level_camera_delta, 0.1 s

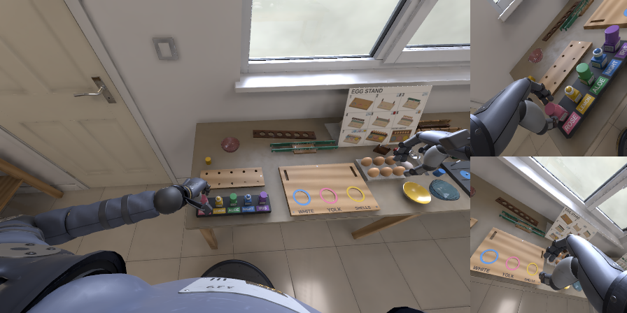R 436 363 251, 0 100 0, 16 0 99, 29, tips 15 25 124, 23 69 125, 6 69 125, -10 40 66, -22 39 59. L -127 631 279, 2 100 -1, -32 0 -95, 33, tips 15 -23 124, 23 -71 125, 6 -71 125, -10 -40 66, -22 -39 59. Base. Head 9 53. Camera 1505, 0 79 61, 100 0 0

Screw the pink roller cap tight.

R500500500500500500499t500500500i500500500m500500500r500500500l500500500 L500500500500500500498t500498500i500503500m500502500r500500500l500500500 B500500500
